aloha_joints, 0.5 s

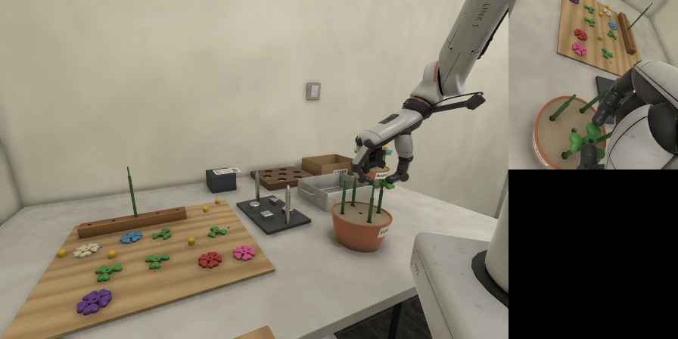R joints 84 11 125 21 73 -151, 217 -347 158, -1 0 -100, 93 36 -1, 15, tips 25 41 155, 25 91 157, 9 64 89, -14 61 79, -31 60 72. Torso joints 582. Base. Camera 290 298 365, 37 -89 -27, -92 -38 -1
[1.469, 0.196, 2.190, 0.360, 1.268, -2.639, 0.11, 0.025, 0.041, 0.155, 0.025, 0.091, 0.157, 0.009, 0.064, 0.089, -0.014, 0.061, 0.079, -0.031, 0.060, 0.072, 0.582, 0.000, 0.000, 0.000]

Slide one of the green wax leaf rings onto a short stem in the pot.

[1.472, 0.221, 2.197, 0.382, 1.237, -2.657, 0.12, 0.025, 0.040, 0.155, 0.025, 0.093, 0.156, 0.009, 0.064, 0.089, -0.014, 0.061, 0.079, -0.031, 0.060, 0.073, 0.582, 0.000, 0.000, 0.000]
